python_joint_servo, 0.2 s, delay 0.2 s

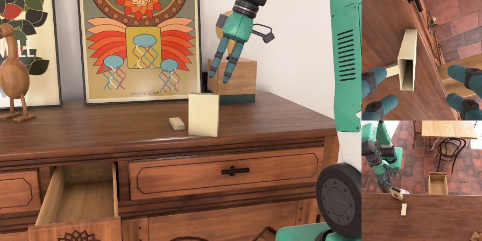R joints 85 7 91 19 74 -159, 174 -418 1357, 32 -13 -94, 35 94 -1, 67, tips 18 -46 146, 18 37 147, -18 37 147, -18 -37 147. Torso joints 925. Camera 450 426 1480, -19 -94 -27, -98 20 0
arm.servo_j([1.485, 0.119, 1.585, 0.328, 1.284, -2.772])
arm.gripper.move(0.067)
arm.move_thumb(0.018, -0.046, 0.146)
arm.move_index(0.018, 0.037, 0.147)
arm.move_middle(-0.018, 0.037, 0.147)
arm.move_ring(-0.018, -0.037, 0.147)
torso.move(0.925)

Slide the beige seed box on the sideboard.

arm.servo_j([1.517, 0.157, 1.587, 0.405, 1.204, -2.754])
arm.gripper.move(0.047)
arm.move_thumb(0.018, -0.037, 0.146)
arm.move_index(0.018, 0.026, 0.146)
arm.move_middle(-0.018, 0.026, 0.146)
arm.move_ring(-0.018, -0.026, 0.146)
